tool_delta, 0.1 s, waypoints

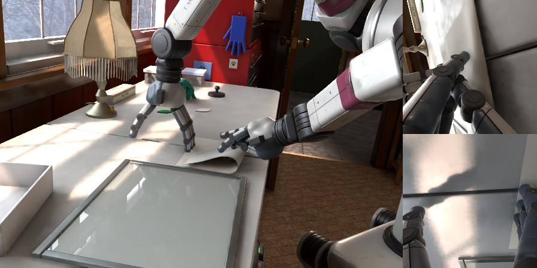R -72 321 928, -4 100 1, 97 5 -22, 126, tips 0 -75 145, 23 74 147, 0 74 147, -23 73 146. L 107 324 889, -58 54 61, 37 84 -39, 0, tips 0 -27 139, 23 -9 155, 0 -41 157, -23 -9 155. Camera 1080, 3 31 95, 100 -9 0

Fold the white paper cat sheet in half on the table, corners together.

R500500502500500500500t500500500i500498501m500500500r500501500 L500503502500500500500t500489491i500500500m500523500r500500500
